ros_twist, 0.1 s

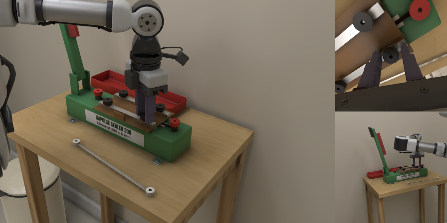R 668 -4 97, 0 0 -100, -53 -85 0, 31. Base. Camera 76 -327 487, 79 36 -49, 43 -90 5

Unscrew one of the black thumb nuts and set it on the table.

twist: {linear: {x: 0.001, y: 0.002, z: -0.005}, angular: {x: 0.01, y: 0.00, z: -2.11}}
gripper: {position: 0.031}
cmd_vel: {linear: {x: 0.000, y: 0.000}, angular: {z: 0.00}}
